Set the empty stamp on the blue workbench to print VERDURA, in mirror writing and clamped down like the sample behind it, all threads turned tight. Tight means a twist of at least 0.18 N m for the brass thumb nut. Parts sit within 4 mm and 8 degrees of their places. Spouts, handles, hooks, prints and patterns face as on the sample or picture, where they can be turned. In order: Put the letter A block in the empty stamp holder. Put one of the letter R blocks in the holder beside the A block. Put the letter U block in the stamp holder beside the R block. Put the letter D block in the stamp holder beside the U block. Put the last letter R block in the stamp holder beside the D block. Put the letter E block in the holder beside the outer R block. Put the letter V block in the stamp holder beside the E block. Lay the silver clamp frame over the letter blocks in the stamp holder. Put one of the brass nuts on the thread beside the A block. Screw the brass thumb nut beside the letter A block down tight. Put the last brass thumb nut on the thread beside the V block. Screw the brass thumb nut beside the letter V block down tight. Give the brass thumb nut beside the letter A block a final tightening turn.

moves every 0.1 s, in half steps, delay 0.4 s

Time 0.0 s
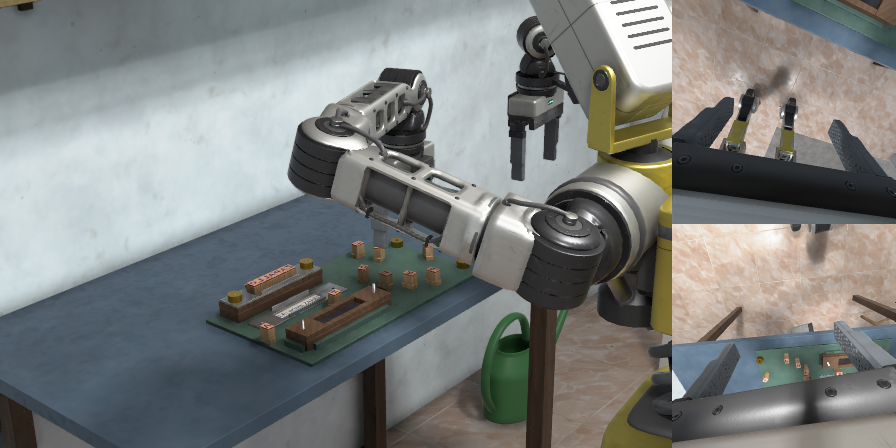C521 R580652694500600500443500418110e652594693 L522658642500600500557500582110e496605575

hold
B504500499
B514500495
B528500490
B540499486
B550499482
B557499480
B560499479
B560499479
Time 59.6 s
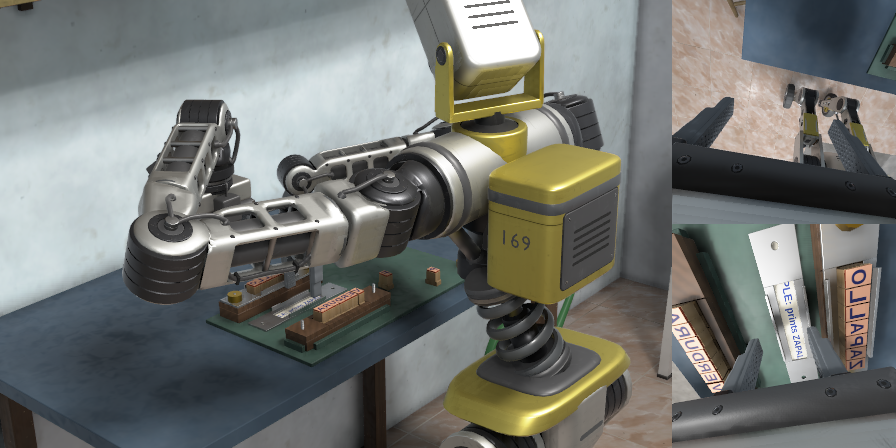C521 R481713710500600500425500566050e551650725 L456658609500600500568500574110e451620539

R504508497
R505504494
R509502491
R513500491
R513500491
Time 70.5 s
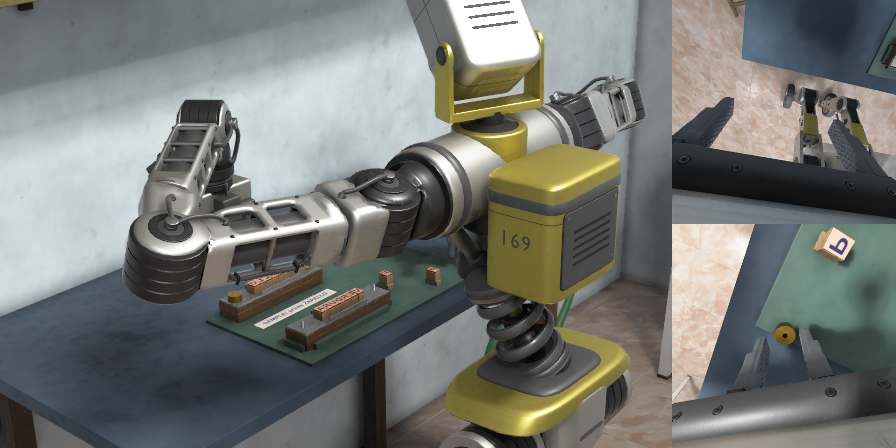C521 R557716752500600500400500503036e621636729 L456658609500600500568500574110e451621539

hold
hold
R500500500500500500464
hold
hold
hold
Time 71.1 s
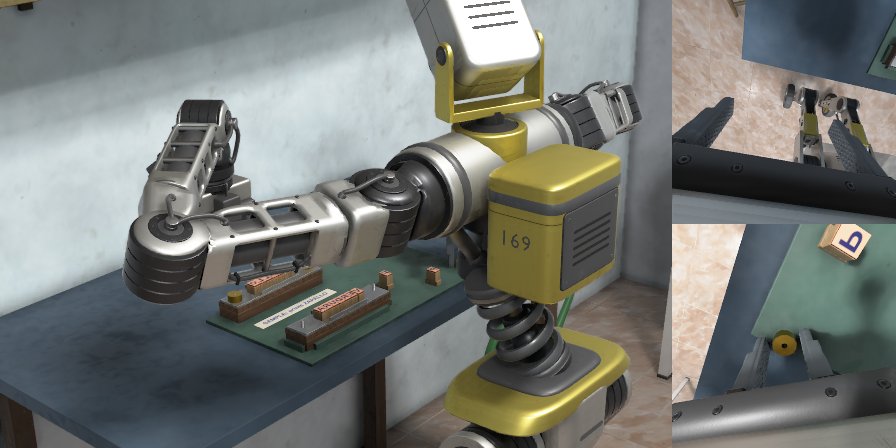C521 R557721752500600500400500503036e620638730 L456658609500600500568500574110e451621539

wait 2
R500490500
R500472500
R493448492500494500500
R479426479500482500500
R457428460500468500500e489482508
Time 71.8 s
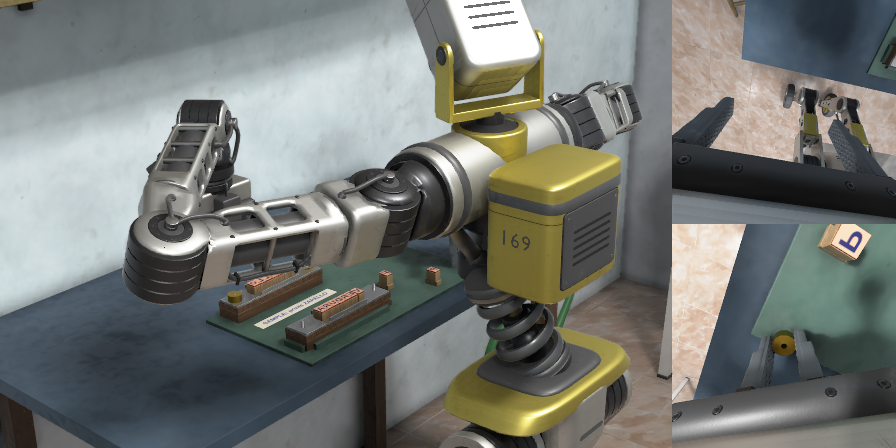C521 R557720752500600500400500503024e620638730 L456658609500600500568500574110e451621539

R437456437500456500500e466496517
R423480424500450500500
R418494420498446499500
R418498420500444500500
R418500420500442500500
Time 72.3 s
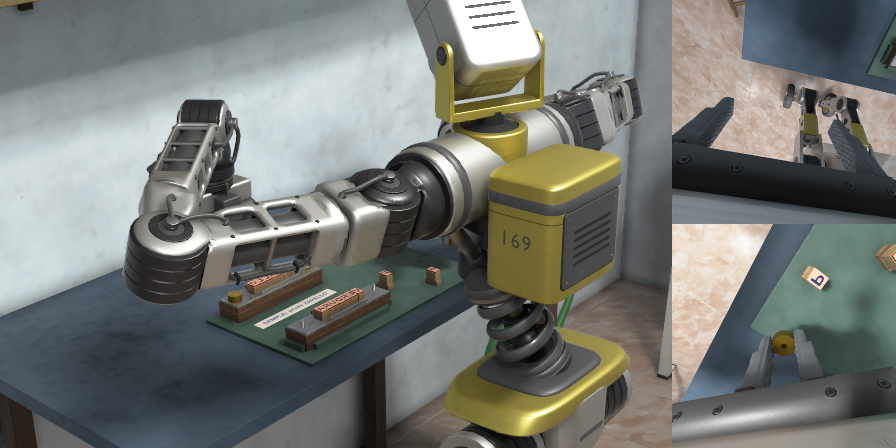C521 R550705746499600501401500485024e620634730 L456658609500600500568500574110e451621539

R418502420500440500500
R418500420499440502500
R418500420499440502500
R418500420498438499500
R418500420500440500500
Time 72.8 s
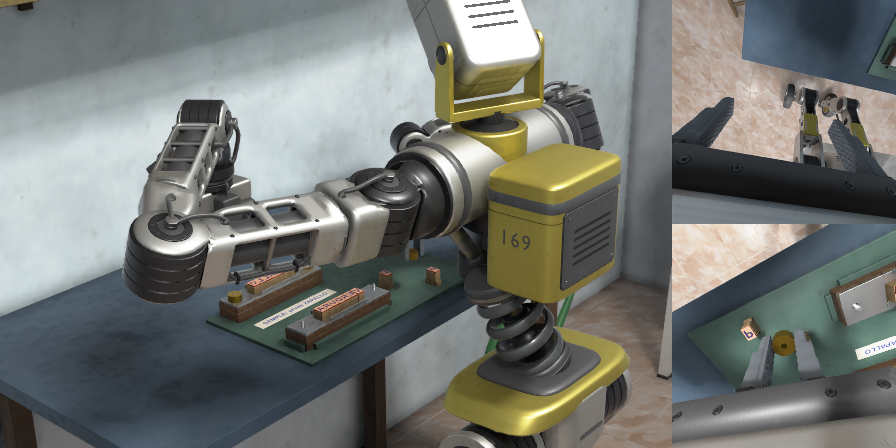C521 R528704724500600500422500437024e601639736 L456658609500600500568500574110e451620539

R418500420500442500500
R420500421500442500500
R420500421500444500500
R420500421499448502500
R421500423499452502500
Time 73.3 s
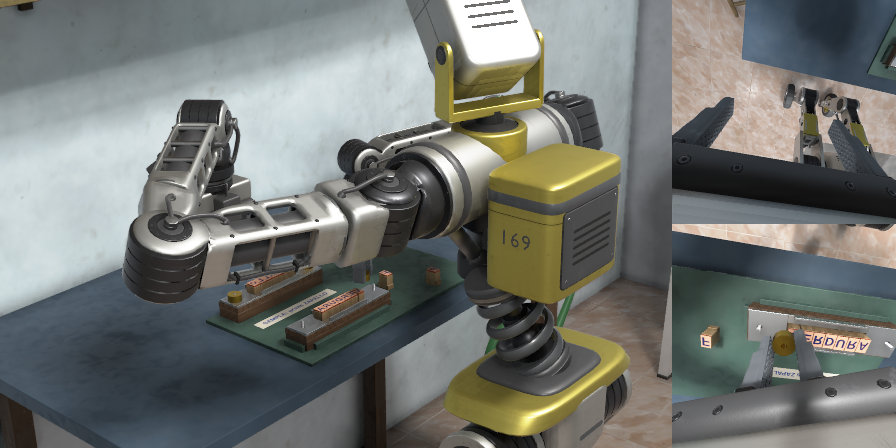C521 R506704701500600500470500405024e573644734 L456658609500600500568500574110e451620539

R435504436499462502500
R455508455499474502500
R476506476500486500500
R491502491500494500500
hold
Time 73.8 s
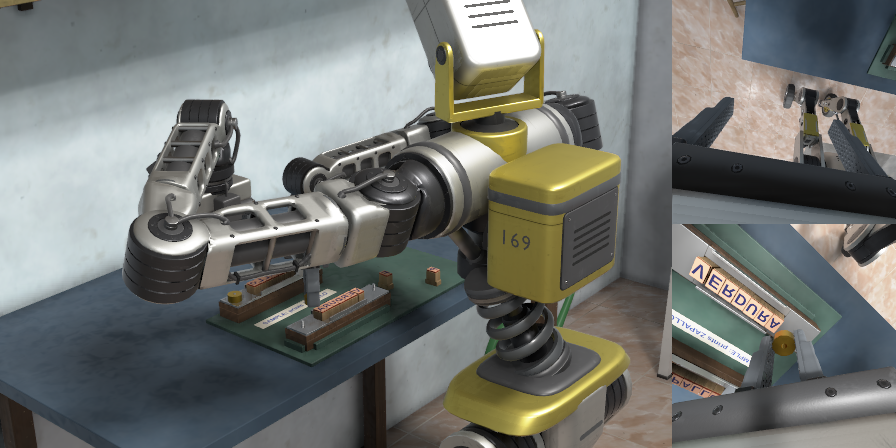C521 R484704680500600500519500402024e545645722 L456658609500600500568500574110e451620539

hold
R505504503
R509506504
R512512503
R512516503
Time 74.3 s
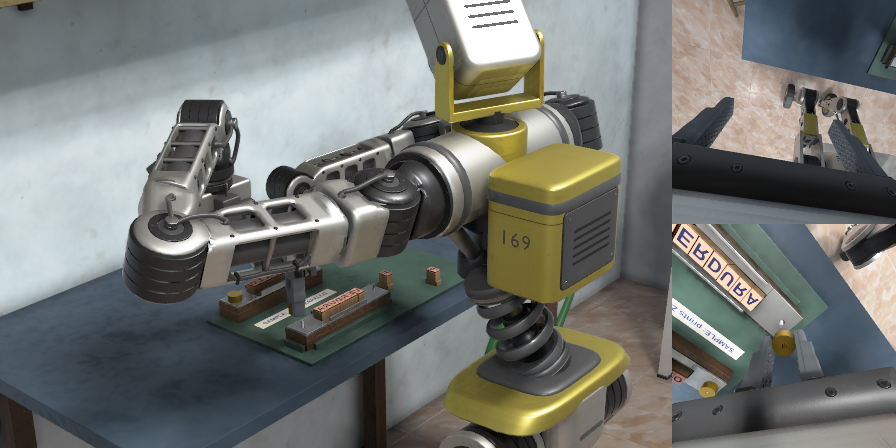C521 R479705675500600500529500404024e538645717 L456658609500600500568500574110e451620539

R507516503
R502514501
R500514500
R500512500
R500512500
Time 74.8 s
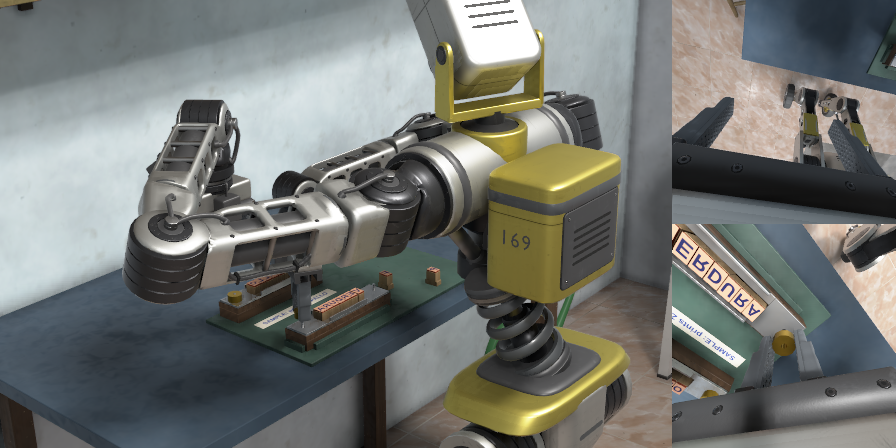C521 R482708676500600500529500404024e540646718 L456658609500600500568500574110e451620539

R500510500
hold
hold
R500502500500546500500
R500502500500590500500
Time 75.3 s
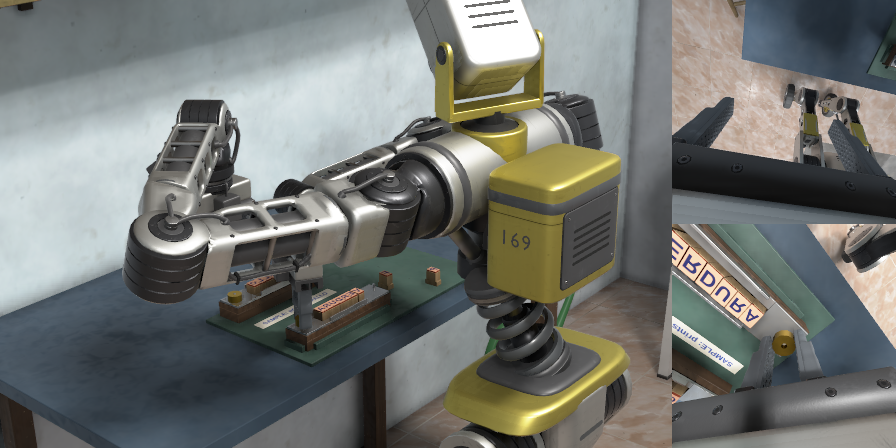C521 R482711676500600500529500404024e540648718 L456658609500600500568500574110e451620539

R500502500500606500500
R500502500500608500500
R500502500500608500500
R500502500500608500500
R500502500500608500500
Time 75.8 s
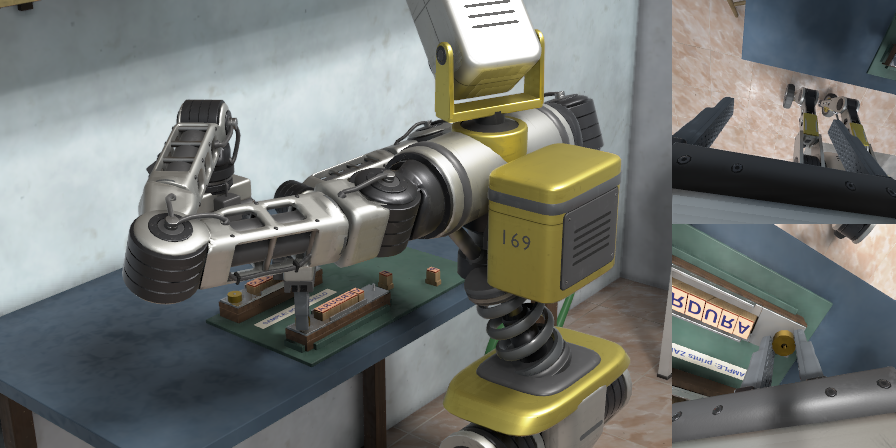C521 R482712676500600499486499401024e541650717 L456658609500600500568500574110e451620539

R502502501500608500500e505528489
R502502501500608500500
R500500500500606500500
R500500500500606500500
R500500500502608501500
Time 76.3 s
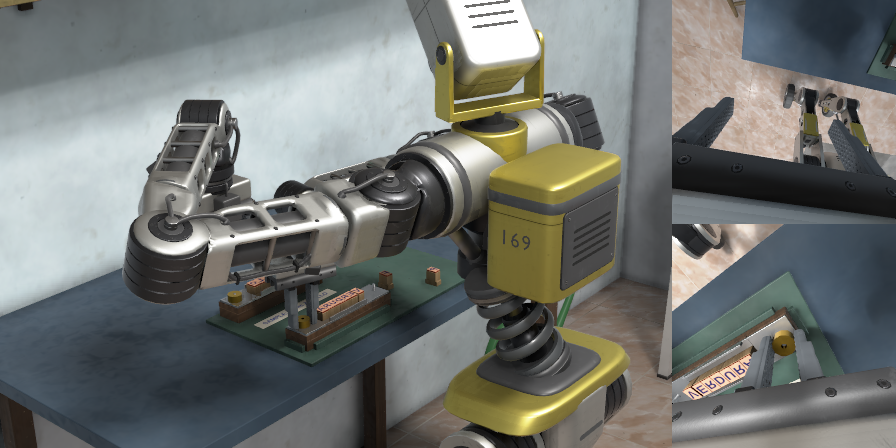C521 R482712676500600500408500460024e542654716 L456658609500600500568500574110e451620539

R500500500502608501500e507528486
R500500500500608500500
R500500500500606500500
R501500498500606500500
R501500498502608501500
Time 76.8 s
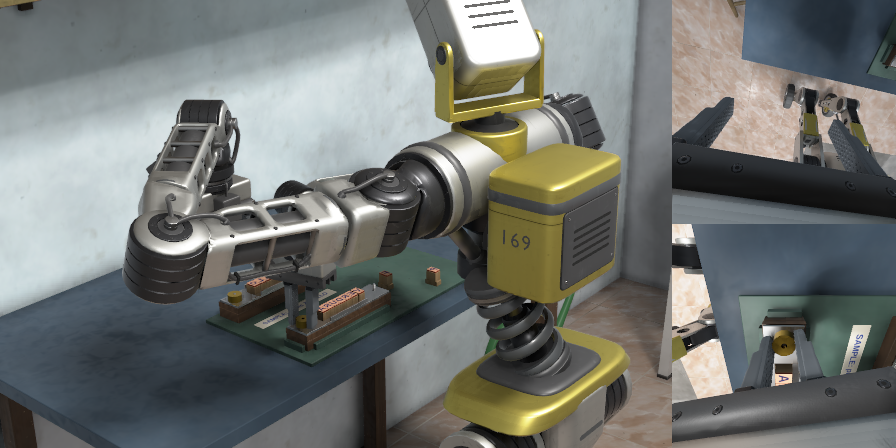C521 R482712676500600500418500557024e543661713 L456658609500600500568500574110e451620539

R501500498500608500500e502510492
R501500498500606500500e499496502
R501500498500606500500e497496501
R501500498500608500500e497498501
R501500498500608500500
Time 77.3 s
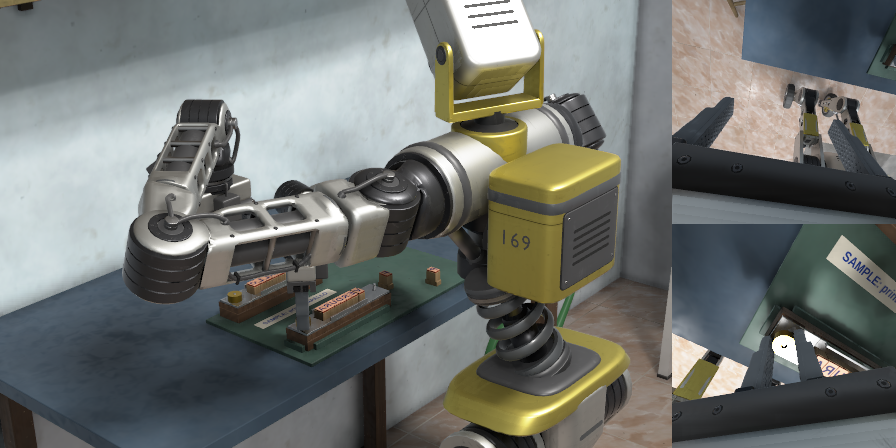C521 R482712676500600500505500600024e545668709 L456658609500600500568500574110e451620539

R501500498500606500500e499502497
R501500498500606500500e496494503
R501500498498608499500e498498499
R501500498498608499500
R501500498500606500500
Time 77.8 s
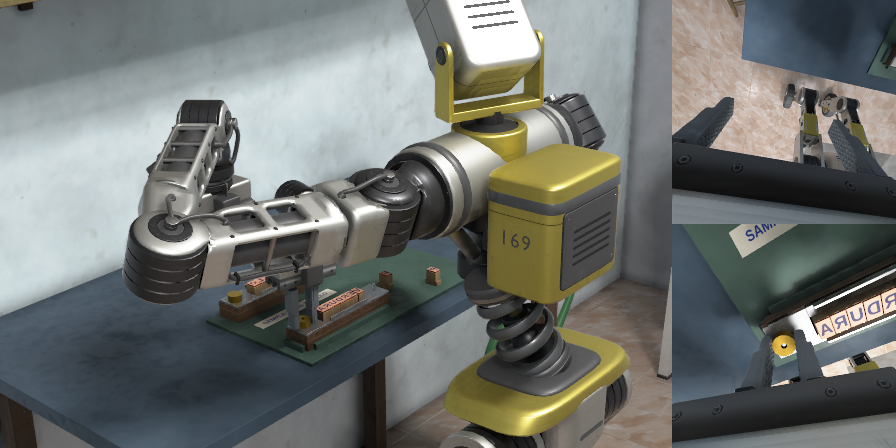C521 R482712676499600500582500557024e545668709 L456658609500600500568500574110e451620539

R501500498500600500500
R501500498500562500500
R501500498501522498500
hold
hold
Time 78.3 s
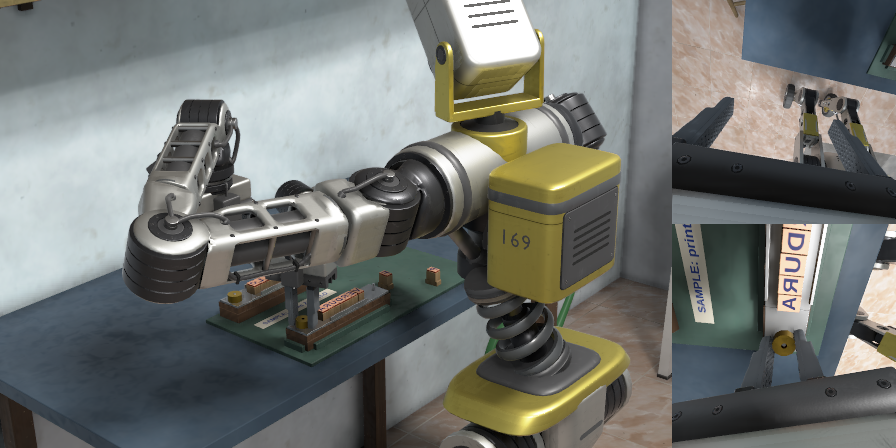C521 R482712676499600500588501452024e546670707 L456658609500600500568500574110e451620539

R501500498499454497510
R501500498499408497508
R499500502500392500500
R499500502500390500500
R499498502500390500500
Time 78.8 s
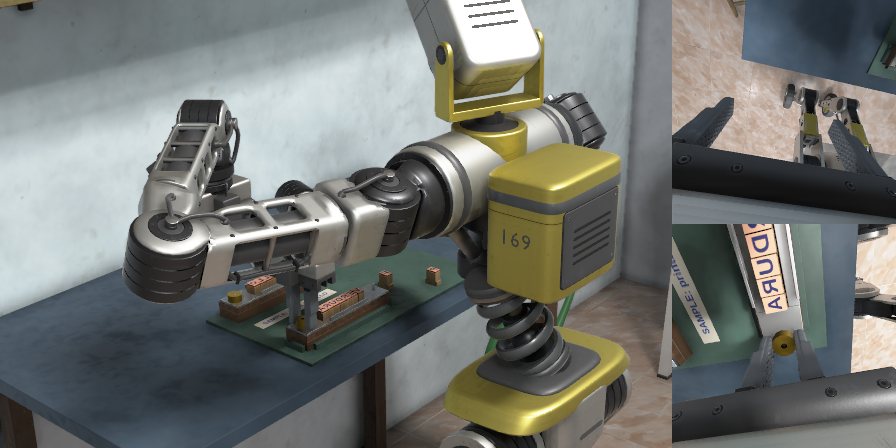C521 R482712676500600500580500440027e546673705 L456658609500600500568500574110e451620539

R499500502500392500500
R500500500500392500500
R500500500500392500500
R500500500500392500500
R500500500500392500500
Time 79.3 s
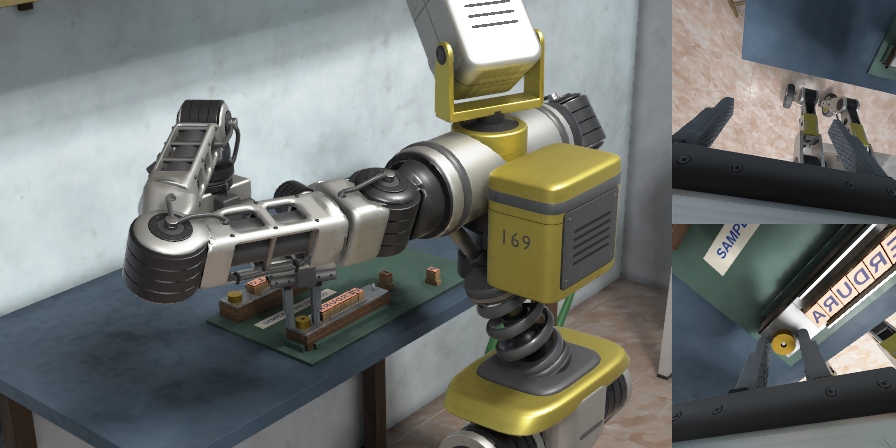C521 R482712676500600500593500537032e544665711 L456658609500600500568500574110e451620539

R500500500500392500500
R500500500500392500500
R500500500501392498500e497482507
R500498500501390498500
R500500500498390499500
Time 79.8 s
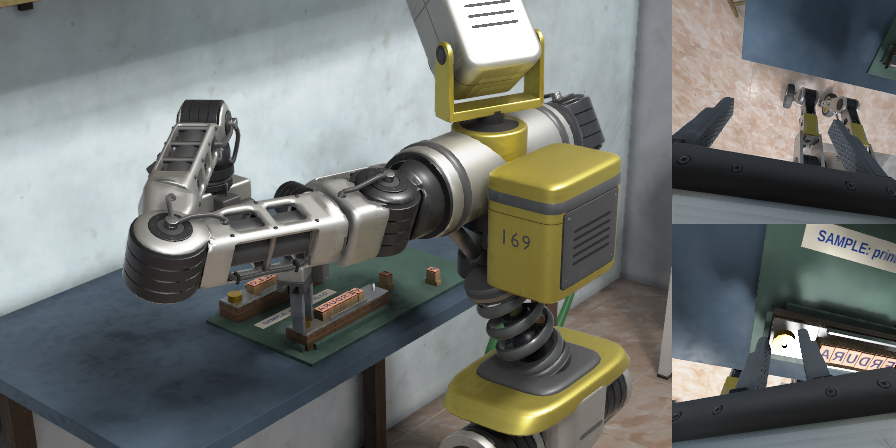C521 R482712676500600500517500599032e543658714 L456658609500600500568500574110e451620539

R499500502498392499500
R502500501500392500500
R500498500500392500500
R500500500500392500500
R498500499500392500500
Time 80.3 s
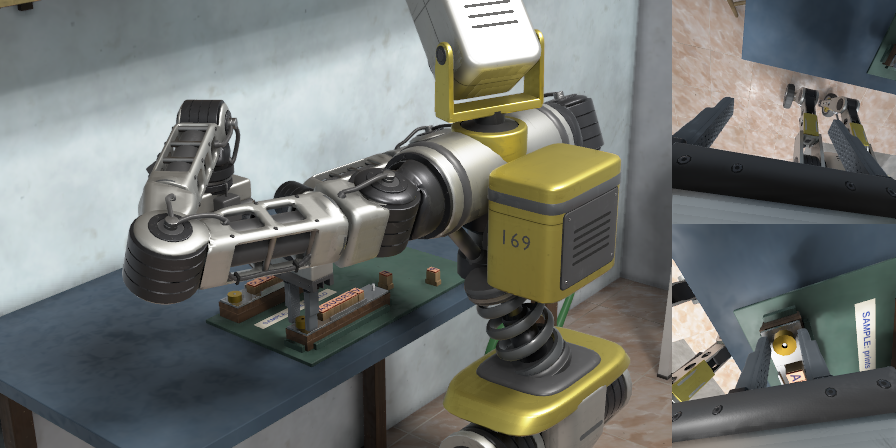C521 R482712676500600500424500565032e541652716 L456658609500600500568500574110e451620539

R500500500501392498500
R500500500501392498500
R500500500500390500500
R500500500498390499500
R500500500499392497500
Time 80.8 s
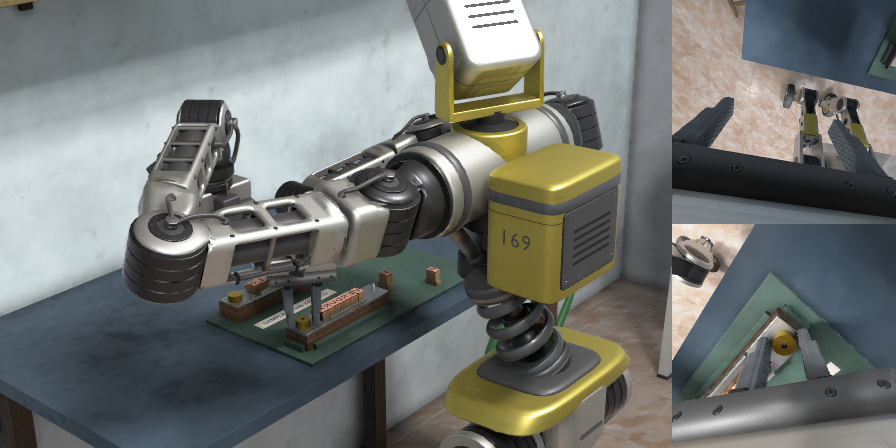C521 R482712676499600500405499469032e540647718 L456658609500600500568500574110e451620539

R500500500500392500500
R500500500500392500500
R500500500500400500500
R498500499500436500500
hold
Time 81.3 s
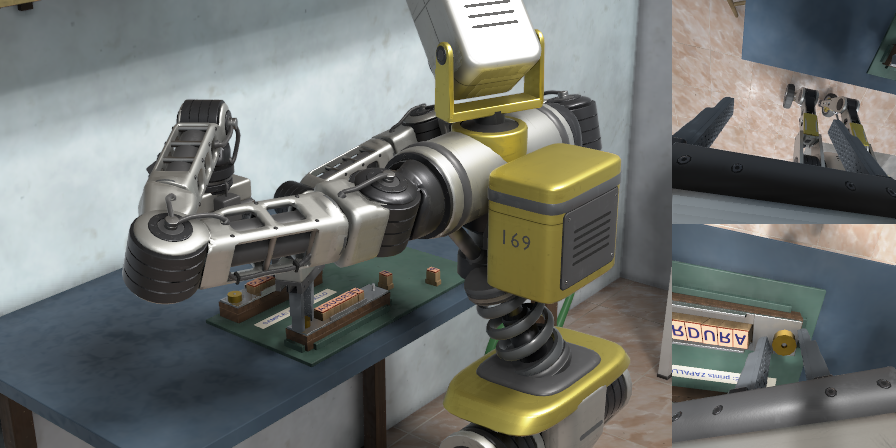C521 R482712676500600500477500403032e539642718 L456658609500600500568500574110e451620539

hold
hold
R500500500500500500468
hold
hold
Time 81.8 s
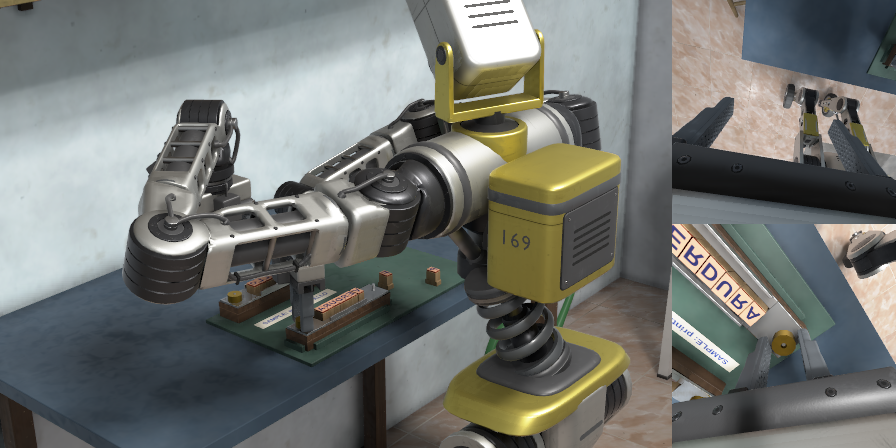C521 R482712676500600500536500407032e538640718 L456658609500600500568500574110e451620539

hold
R502500501500524500500
R502500501500568500500
R500500500500598500500e506516501
R500500500500606500500
R500500500500608500500
